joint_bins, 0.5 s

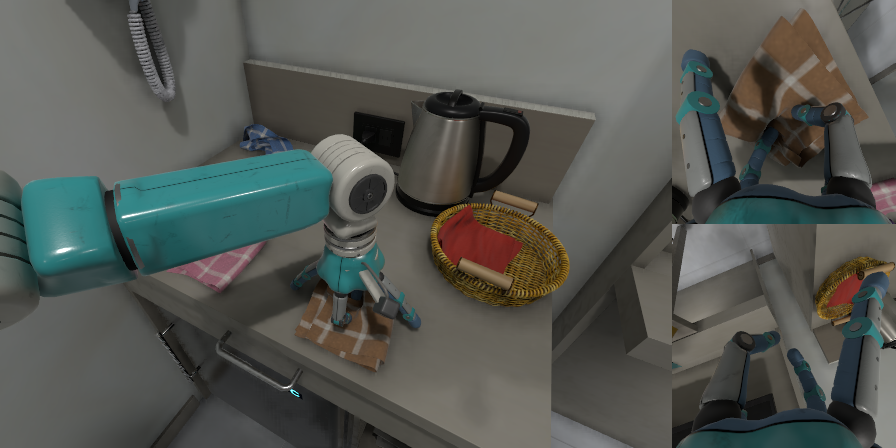R joints 71 77 -118 144 6 -67 100, 334 -316 318, 58 -1 -81, 79 24 56, 16, tips 0 -15 123, 91 0 113, 0 14 123, -96 0 108. L joints 36 5 -47 66 32 -84 39, 423 54 142, 0 -5 -100, -99 16 0, 26, tips 0 20 121, 89 0 114, 0 -19 121, -89 0 114. Torso joints 559. Base. Head 13 41. Camera 158 18 531, 73 16 -66, 22 -98 0

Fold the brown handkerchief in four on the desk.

128 128 128 128 128 128 128 33 128 128 128 128 128 128 128 128 128 128 128 128 123 117 121 135 122 125 137 61 128 129 129 130 128 126 128 127 128 124 128 126 128 128 128 128 128 128
